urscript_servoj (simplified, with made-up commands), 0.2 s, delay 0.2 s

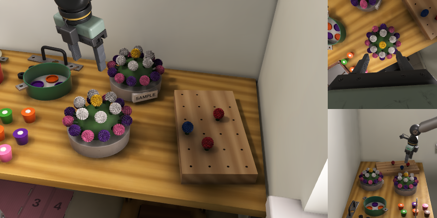R joints -26 12 -33 106 4 54 18, 519 -37 268, 16 -8 -98, -42 -91 0, 70. Torso joints 536. Camera -218 -307 736, 78 9 -62, 14 -99 4
servoj([-0.4555, 0.2098, -0.5710, 1.8496, 0.0644, 0.9484, 0.3088])
rq_move(93)
set_torso([0.536])

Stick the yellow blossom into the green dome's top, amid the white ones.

servoj([-0.4588, 0.1955, -0.5713, 1.8275, 0.0533, 0.9850, 0.3181])
